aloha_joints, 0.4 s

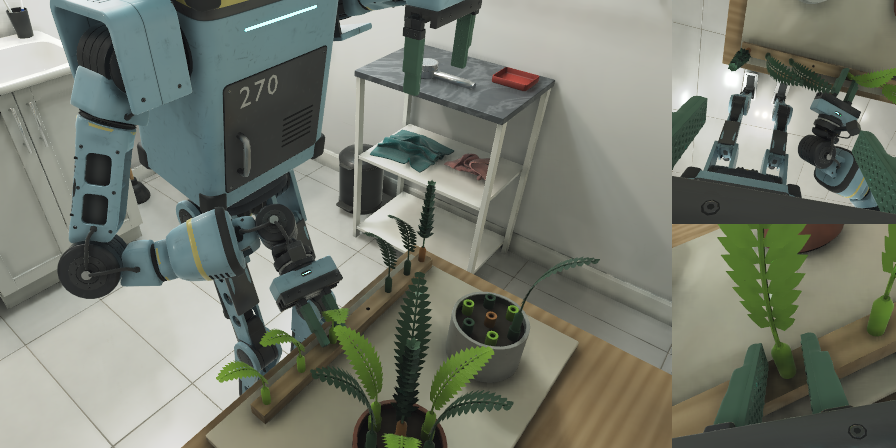R joints 11 31 -47 123 -36 -79 72, 399 -211 55, 83 -25 -49, -29 -96 1, 27. L joints 115 1 -68 71 98 -115 75, 431 -28 455, 0 0 -100, 0 -100 0, 110. Torso joints 509. Base. Camera 770 -639 730, -51 60 -62, 76 65 0
[2.002, 0.021, -1.194, 1.247, 1.718, -2.007, 1.309, 1.00, 0.192, 0.537, -0.823, 2.141, -0.623, -1.381, 1.260, 0.24, 0.509, 0.000, 0.000, 0.000]

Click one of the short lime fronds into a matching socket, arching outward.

[2.008, 0.021, -1.191, 1.248, 1.719, -2.010, 1.312, 1.00, 0.226, 0.343, -0.809, 2.035, -0.777, -1.610, 1.307, 0.24, 0.508, 0.000, 0.000, 0.000]
